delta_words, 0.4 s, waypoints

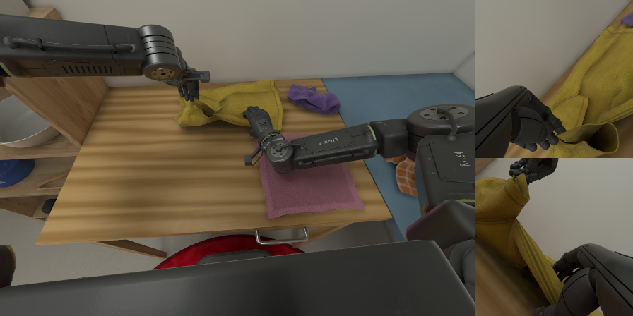R 37 454 426, -23 73 64, -24 -68 69, 44, tips 13 11 105, 18 68 105, 4 67 106, -10 68 102, -23 69 92. L -122 354 430, 1 100 0, -6 0 -100, 0, tips 11 -54 97, 18 -36 103, 3 -35 102, -11 -38 103, -23 -40 92. Base. Head -6 57. Camera 1266, 0 84 54, 100 0 0

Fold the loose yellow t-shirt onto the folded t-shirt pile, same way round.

R left 3 up 1 away 22 tipaway 0 open 1t500500500i500500500m500500500r500500500l500500500 Lt506482487i497516490m501505497r500500500l500500500 B500500500 E500499
